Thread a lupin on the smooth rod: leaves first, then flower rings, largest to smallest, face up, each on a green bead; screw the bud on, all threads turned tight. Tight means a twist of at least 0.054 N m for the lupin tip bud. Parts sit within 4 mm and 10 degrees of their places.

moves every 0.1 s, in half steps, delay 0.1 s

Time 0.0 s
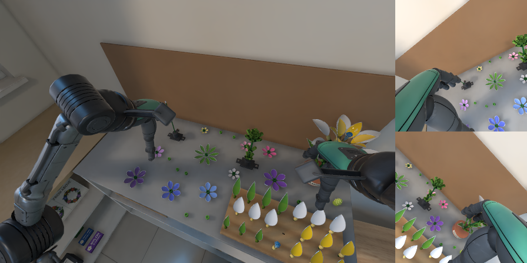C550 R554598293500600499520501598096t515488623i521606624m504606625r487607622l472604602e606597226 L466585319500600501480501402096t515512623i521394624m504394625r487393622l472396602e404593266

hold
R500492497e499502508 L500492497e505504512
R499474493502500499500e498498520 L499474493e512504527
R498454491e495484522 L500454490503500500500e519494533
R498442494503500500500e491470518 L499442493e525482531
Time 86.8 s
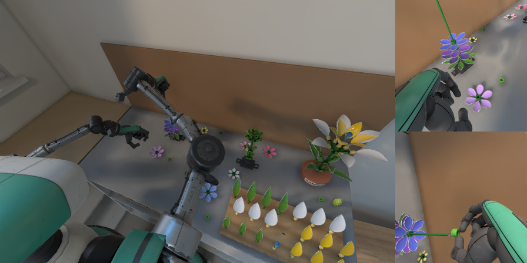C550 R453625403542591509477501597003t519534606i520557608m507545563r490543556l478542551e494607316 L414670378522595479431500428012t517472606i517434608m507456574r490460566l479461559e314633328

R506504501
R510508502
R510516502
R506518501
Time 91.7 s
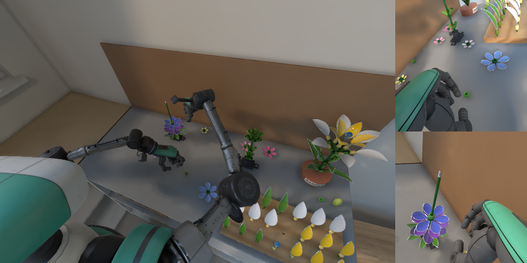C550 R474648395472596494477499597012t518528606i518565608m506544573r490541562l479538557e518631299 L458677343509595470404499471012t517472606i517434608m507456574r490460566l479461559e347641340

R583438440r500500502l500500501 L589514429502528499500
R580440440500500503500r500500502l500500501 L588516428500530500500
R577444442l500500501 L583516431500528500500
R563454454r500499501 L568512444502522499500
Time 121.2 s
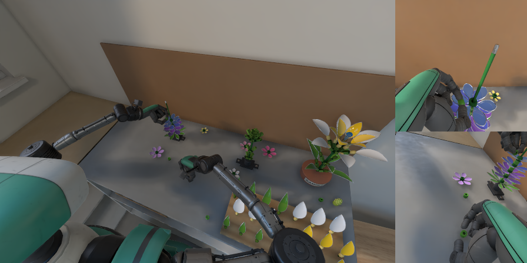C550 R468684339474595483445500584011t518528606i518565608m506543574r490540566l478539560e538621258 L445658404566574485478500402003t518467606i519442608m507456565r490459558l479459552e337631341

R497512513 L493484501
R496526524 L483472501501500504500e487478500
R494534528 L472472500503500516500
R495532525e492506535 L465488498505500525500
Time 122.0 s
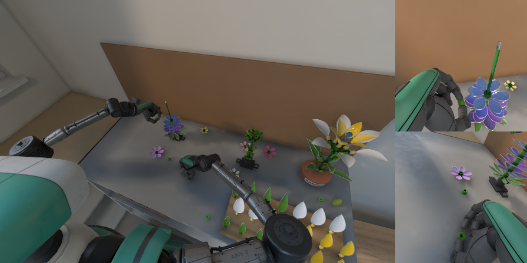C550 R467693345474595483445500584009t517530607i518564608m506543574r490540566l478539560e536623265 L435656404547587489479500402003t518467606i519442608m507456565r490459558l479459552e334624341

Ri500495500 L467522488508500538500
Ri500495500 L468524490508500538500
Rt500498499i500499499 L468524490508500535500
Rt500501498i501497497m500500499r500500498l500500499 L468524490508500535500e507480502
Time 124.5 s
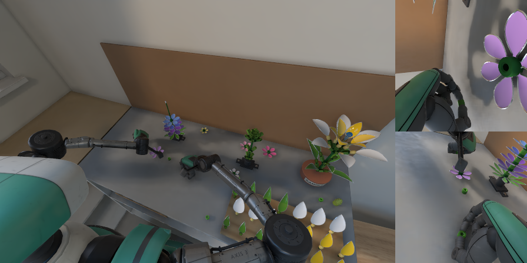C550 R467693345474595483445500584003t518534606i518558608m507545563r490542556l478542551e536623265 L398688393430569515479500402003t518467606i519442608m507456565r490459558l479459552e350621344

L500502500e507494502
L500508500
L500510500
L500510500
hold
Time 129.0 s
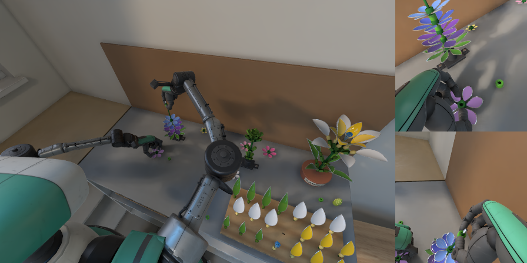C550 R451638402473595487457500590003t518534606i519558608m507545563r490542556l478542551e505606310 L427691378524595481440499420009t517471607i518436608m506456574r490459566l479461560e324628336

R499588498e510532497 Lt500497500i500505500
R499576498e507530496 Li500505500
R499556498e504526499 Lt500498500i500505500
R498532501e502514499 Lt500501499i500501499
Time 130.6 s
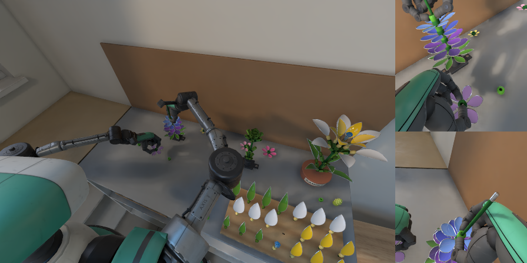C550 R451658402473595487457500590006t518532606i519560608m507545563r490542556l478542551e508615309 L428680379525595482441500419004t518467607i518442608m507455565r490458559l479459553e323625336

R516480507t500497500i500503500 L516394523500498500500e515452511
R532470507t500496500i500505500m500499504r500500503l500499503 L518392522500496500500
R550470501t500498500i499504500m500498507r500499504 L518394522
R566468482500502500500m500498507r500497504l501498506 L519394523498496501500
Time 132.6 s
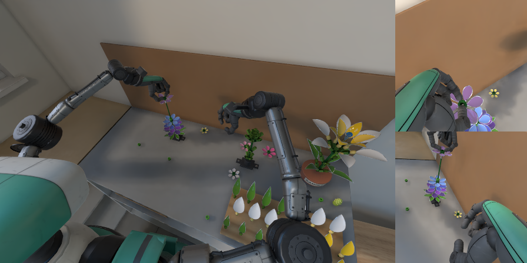C550 R512628358471595489464500593011t518528606i518565608m507543574r490540566l478539560e537611262 L450623403526595484447500415004t517467607i518442608m507455564r490457557l478459552e358601343

hold
hold
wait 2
L500506500
L500514500
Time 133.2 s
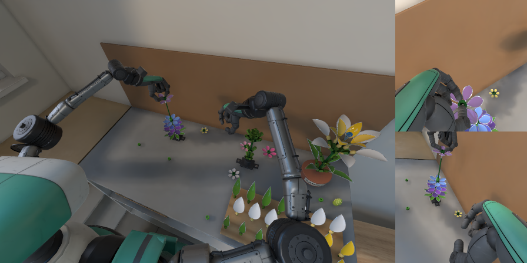C550 R512628358471595489463500593011t518528606i518565608m507543574r490540566l478539560e537611263 L450623403526595484447500415004t517467607i518442608m507455564r490457558l479459552e358601343

L500522500
L500524500
L500540500e491510502
L500558500
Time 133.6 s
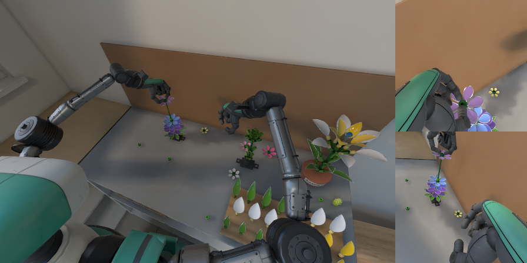C550 R512628358471595489463500593011t518528606i518565608m507543574r490540566l478539560e537611263 L451627403526595484447500415004t517467607i518442608m507455564r490457558l479459552e357603344

L500576500
L500584500
L500582500
L499570498
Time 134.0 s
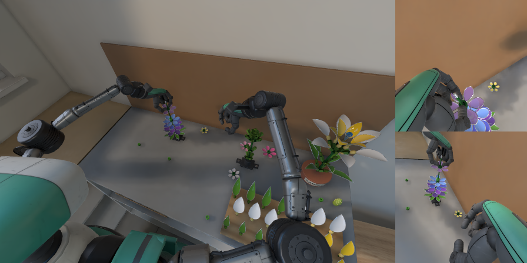C550 R512628358471595489463500593011t518528606i518565608m507543574r490540566l478539560e537610263 L451641403526595484447500415004t517467607i518442608m507455564r490457558l479459552e355609344

L499550498
L502530499
L500514500
hold
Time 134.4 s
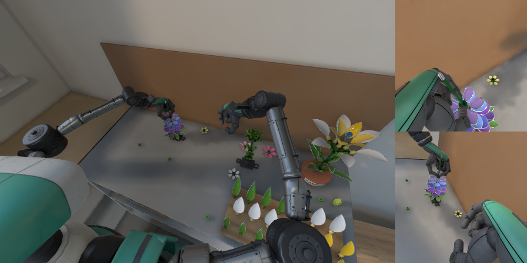C550 R512628358471595489463500593011t518528606i518565608m507543574r490540566l478539560e537610263 L451652403526595484447500415004t517467607i518442608m507455564r490457558l479459552e353614345

Lm500500501
Li501504498
hold
R511498504 Lt500498499i500502499
R534498511502502496500 Lt499500500i499500500m500500499
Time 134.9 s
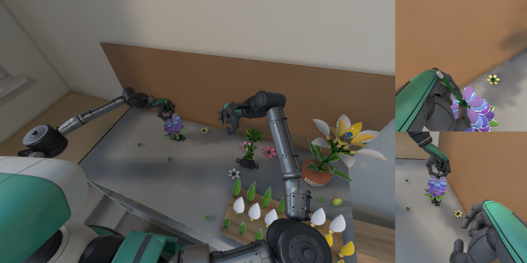C550 R512628358471595489463500593011t518528606i518565608m507543574r490540566l478539560e537610263 L450653403526595484447500415004t518467607i519442608m507455565r490457558l479459552e353614345

R565498519502502490500 Lt500501500i500499500
R590498524504502486500e494488521 Lt500502500i500498500
R605498527506502485500 L495494504t500503500i500497500
R611498528507502484500 L486480509t500504500i499496500m500500501e494486499
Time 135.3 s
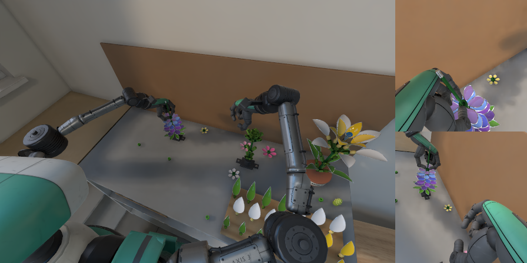C550 R527628362477597491465500593011t518528606i518565608m507543574r490540566l478539560e536609266 L450653403526595484447500415006t517468607i518440608m507455564r490457558l479459552e353614345

R606510525508502481500 L471472508i499495500m500501505r500500502l500500502
R599528520508504478500 L458474499499500498500m500501507r500503504l500500503
R583554510508506478500 L450482474497502500500m500501507r500503504l501502505
R563580498508506478500 L455484442499506498500i500499500r500500502l501502504
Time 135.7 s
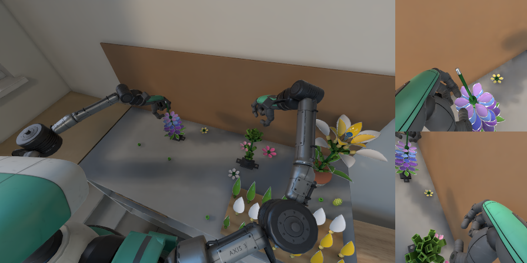C550 R550634367491600497467500594011t518528606i518565608m507543574r490540566l478539560e534609272 L443648403526595483447500415011t517472607i517435608m507457571r490460561l479459556e346612344

R544602487508508475500 L471492415499512498500m500500503r500500502l500500502
R532610482508508475500 L497506399500516500500r500500502l500500502e451498488
R523612481508508478500 L522520397500518503500r500500502e476496493
R518614480506506479500 L540528400500520503500r500500502
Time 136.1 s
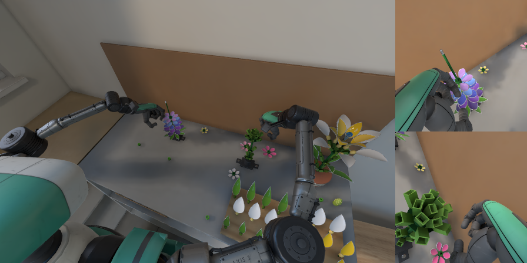C550 R557652364506600501471501596011t518528606i518565608m507543574r490540566l478539560e537614265 L440648387526595482440501420011t518472607i518434608m507457574r490460564l478460559e337612342

R515614480506502482500 L549530405500520503500r500500502
R516610482505498488500e504512476 L552532406500522503500
R517596483502494493500 L553532407501522502500
R518572488502494499500 L553534407501522502500
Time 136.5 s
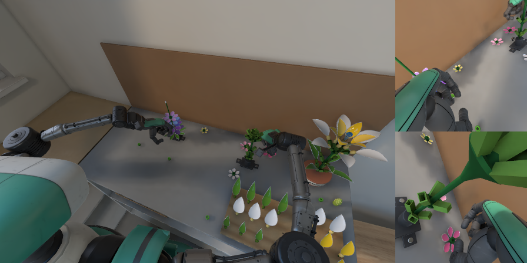C550 R562677360517598505471500596011t518528606i518565608m507543574r490540566l478539560e538618256 L451655365520596479428500430011t518472607i518434608m507457574r490460566l479460559e340613343

R512546493 L552536408501522502500
R506520498500498500500 L550536407500522500500e542510507
L550536407500524500500e545510507
L548534407500524500500e549512506
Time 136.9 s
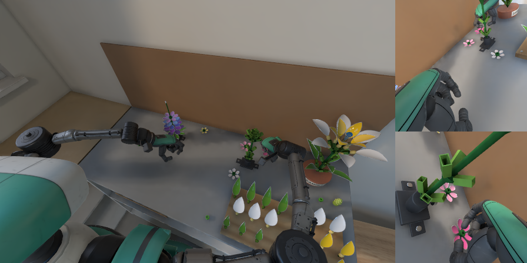C550 R563683359517598505469500595011t518528606i518565608m507543574r490540566l478539560e538620257 L460662349517596477419500441011t518472607i518434608m507457574r490460566l479460559e346616344

L548536407500524500500e551518505
L548534407499524498500e552520501
L546536405499524498500e556522498
L545536406499524498500e559522496
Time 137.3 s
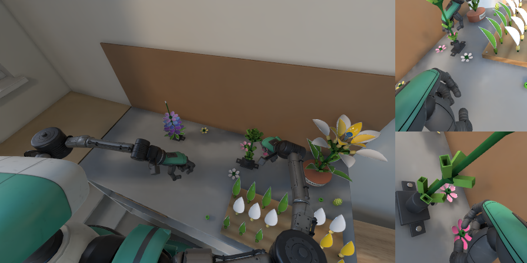C550 R563683359517598505469500595011t518528606i518565608m507543574r490540566l478539560e538620257 L470669330513596474410500456011t518472607i518434608m507457574r490460566l479460559e356619345

L543538405499524498500e562524493
R500500500 L542538406497524500500e562526490
L542536406497524500500e564524486
L540536407499524498500
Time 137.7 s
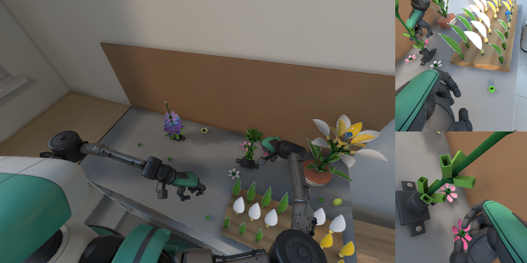C550 R563683359517598505469501595011t518528606i518565608m507543574r490540566l478539560e538620257 L478677310508595471404499472011t518472607i518434608m507457574r490460566l479460559e369623344

L536530418499520498500
L526524437499516498500
L516514463499510498500e524524488
Le508518494
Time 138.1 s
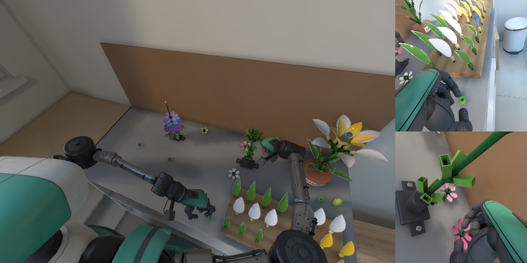C550 R564683359517598505469500595011t518528606i518565608m507543574r490540566l478539560e538620257 L485683295504595469401500485011t518472607i518434608m507457574r490460566l479460559e380628340

L500500497
hold
hold
L511512507e505522493
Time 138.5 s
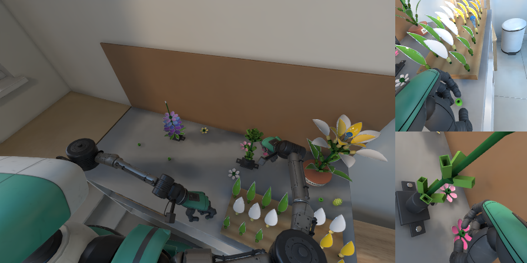C550 R563683359517598505469500595011t518528606i518565608m507543574r490540566l478539560e538620257 L485683294505595469401500486011t518472607i518434608m507457574r490460566l479460559e381630339

L520524512e510542487
L524532514e512552480
L522530511e509550480
L514526507e504542483
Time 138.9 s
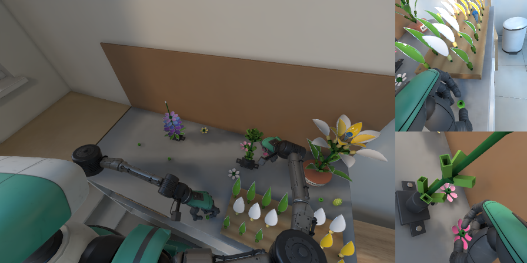C550 R563683359517598505469500595011t518528606i518565608m507543574r490540566l478539560e538620257 L490689297504595469401500486011t518472607i518434608m507457574r490460566l479460559e383639336

L505522503e501532489
L501510502e499516493
hold
hold
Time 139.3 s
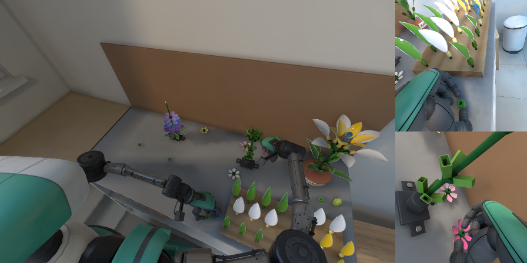C550 R563683359517598505469500595011t518528606i518565608m507543574r490540566l478539560e538620257 L491692297504595469401500486011t518472607i518434608m507457574r490460566l479460559e383643334

Lt500497500i500503500
Lt500495500i500505500
Li501505500
Lt500497500i501505500
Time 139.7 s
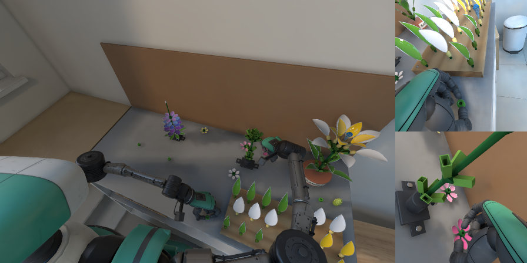C550 R563683359517598505469500595011t518528606i518565608m507543574r490540566l478539560e538620257 L490692297504595469401500486005t518468607i518439608m507457574r490460566l479460559e383643334

Li501505500
Lt500501500i500501500
Lt500500498i500502498m500500499
Lt501496497i501504497m500500497r500500497l500500498
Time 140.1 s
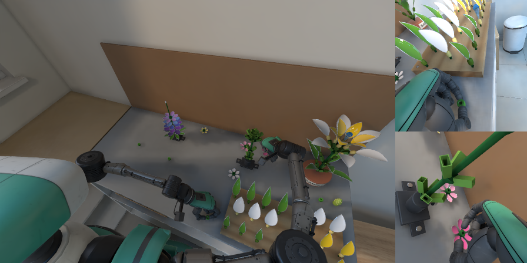C550 R563683359517598505469500595011t518528606i518565608m507543574r490540566l478539560e538620257 L490692297504595469401500486004t517468607i518441608m507457574r490460566l479460559e383643334

Lt501493496i501506496
Lm500500497r500500497l501500497
Lt500493498i501508497m500500497r500500497
Lm500500497l501499498
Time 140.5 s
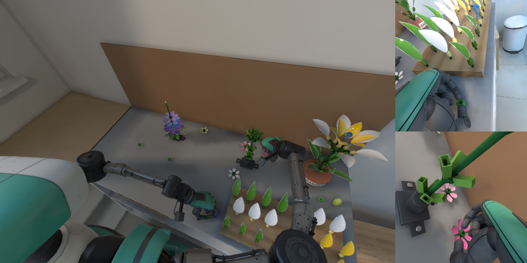C550 R563683359517598505469500595011t518528606i518565608m507543574r490540566l478539560e538620257 L490692297504595469401500486003t518466606i518441607m507457570r490460562l479460556e383643334

Lm500500497r500500497l500500498
Lm500500497l500500498
L498490501m500500497r500499497l500500498
L496470508500498500500
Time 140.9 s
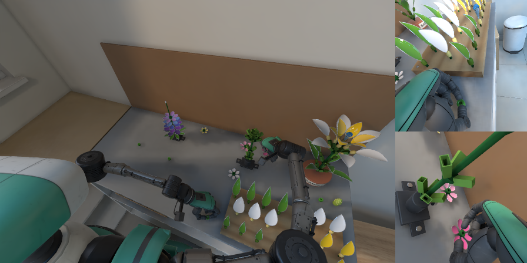C550 R563683359517598505469500595011t518528606i518565608m507543574r490540566l478539560e538620257 L490691297504595469401500486002t517467606i518442608m507457566r490460559l479460554e383643334

L490450526500496500500m500499498r500499498l500499498
L481436552500490500500
L473434574500486500500
L469436585500486500500m500499498r499499499l500499499
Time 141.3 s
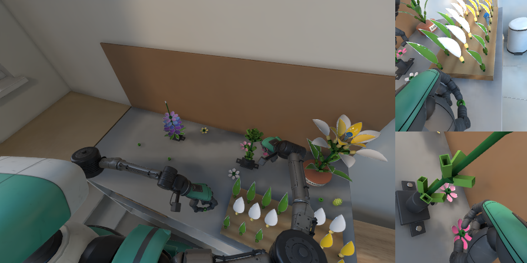C550 R563683359517598505469500595011t518528606i518565608m507543574r490540566l478539560e538620257 L487680307507595470402500479003t517467606i518442608m507456564r490459557l478459552e378638338

L467440589500486500500
L466440590500484500500e455466521
L467440592500484500500r500498499e458464519
L467440592500484500500
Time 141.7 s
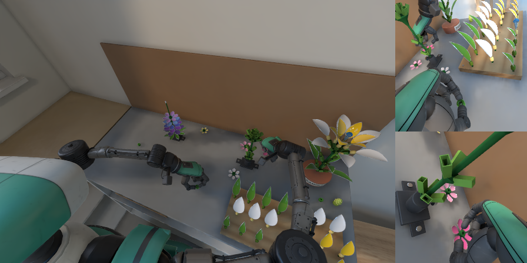C550 R563683359517598505469501595011t518528606i518565608m507543574r490540566l478539560e538620257 L480668325510595471405501469003t517467606i518442608m507455562r490458556l478458551e369632342

L467440589498484501500
L467440589500484500500
L467440589501484502500
L467438589501484502500
